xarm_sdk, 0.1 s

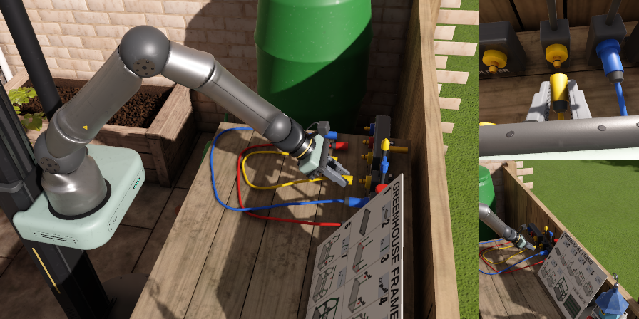R 706 163 921, 76 1 -64, 1 -100 0, 22. Base. Camera 735 -715 1754, -24 71 -66, 96 26 -8
arm.set_servo_cartesian([706.4, 162.8, 921.2, 179.9, -49.9, 0.5])
arm.set_gripper_position(168)
base.move(0.0, 0.0, 0.0)

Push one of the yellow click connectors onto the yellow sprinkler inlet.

arm.set_servo_cartesian([709.5, 163.0, 921.2, 180.0, -50.0, 0.6])
arm.set_gripper_position(0)
base.move(0.1, -0.2, 0.0)
